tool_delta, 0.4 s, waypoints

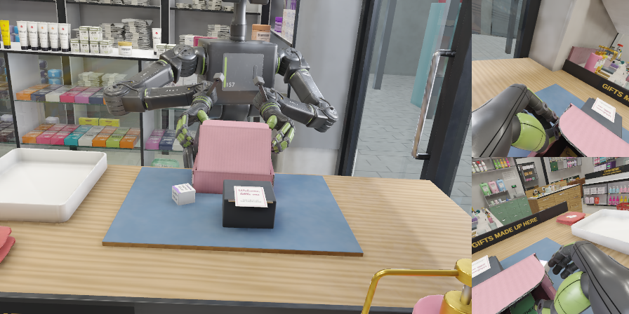R -78 365 1095, 40 60 -69, -79 -15 -59, 53, tips 15 13 124, 20 84 124, 4 78 125, -13 77 122, -28 77 110. L 123 364 1086, -37 54 -75, -85 13 51, 0, tips 16 -37 124, 22 -54 127, 4 -49 123, -12 -46 121, -27 -49 109. Base. Camera 1357, 2 35 94, 100 -6 0

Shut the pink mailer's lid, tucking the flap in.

R491496470503496495508t500495500i501501501m500506500r501507500l501509499 L498502502499499501500t499484494i498515494m500500500r500500500l500500500 B500500500
